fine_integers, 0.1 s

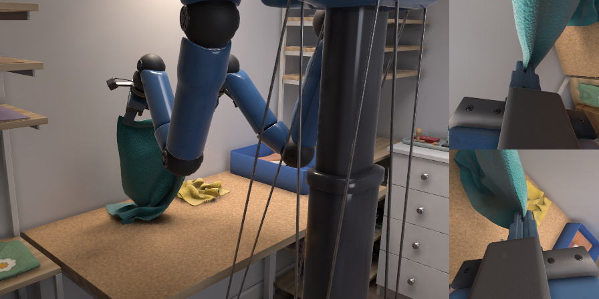R 495 -90 328, 61 2 -79, 65 -57 50, 4. L 614 87 328, 62 -1 -78, -64 56 -52, 5. Base. Camera -632 842 615, 70 -66 -26, -68 -73 1
49540,-9038,32771,24147,12702,8428,427,61361,8701,32846,-11731,22264,-4210,480,0,0,0

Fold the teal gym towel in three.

51773,-9024,35349,22385,13735,8753,0,61537,9913,35384,-12787,21057,-4922,451,0,-1,2
